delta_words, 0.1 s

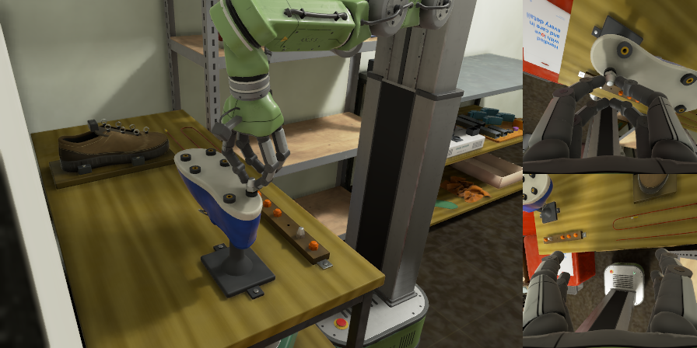R -29 270 1168, -18 87 -45, -44 34 83, 126, tips 18 -74 147, 18 74 147, -18 74 147, -18 -74 147. L 0 334 636, 9 99 14, -83 -1 56, 12, tips 18 14 147, 18 -14 147, -18 -8 144, -18 7 144. Base. Camera 538, 1 47 88, 100 -2 0

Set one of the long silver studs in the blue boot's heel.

R left 1 near 1 L left 7 up 2 away 2 ccw 24 open 3t500502500i500498500m500498500r500501499 B500500500
